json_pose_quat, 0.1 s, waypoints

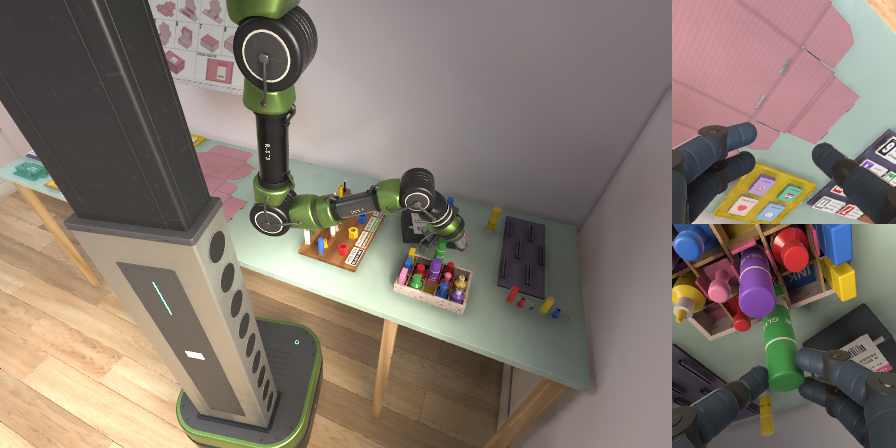R 148 -590 140, 46 -15 -87, 48 87 11, 17, tips 0 -18 144, 12 16 146, -12 17 146. L 378 429 194, 17 23 -96, -28 94 17, 39, tips 0 29 145, 12 -27 146, -12 -27 146. Base. Camera -541 -443 792, 73 15 -67, 19 -98 -1
{"right": {"position": [0.148, -0.590, 0.140], "rotation": [0.251, 0.255, 0.934, -0.010], "gripper": 0.017, "thumb": [0.000, -0.018, 0.144], "index": [0.012, 0.016, 0.146], "middle": [-0.012, 0.017, 0.146]}, "left": {"position": [0.378, 0.429, 0.194], "rotation": [0.101, -0.133, 0.981, 0.101], "gripper": 0.039, "thumb": [0.000, 0.029, 0.145], "index": [0.012, -0.027, 0.146], "middle": [-0.012, -0.027, 0.146]}, "base": [0.000, 0.000, 0.000]}

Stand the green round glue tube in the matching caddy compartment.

{"right": {"position": [0.149, -0.590, 0.130], "rotation": [0.244, 0.254, 0.936, -0.016], "gripper": 0.002, "thumb": [0.000, -0.011, 0.142], "index": [0.012, 0.010, 0.144], "middle": [-0.012, 0.011, 0.144]}, "left": {"rotation": [0.100, -0.136, 0.980, 0.103], "index": [0.012, -0.028, 0.146], "middle": [-0.012, -0.028, 0.146]}}
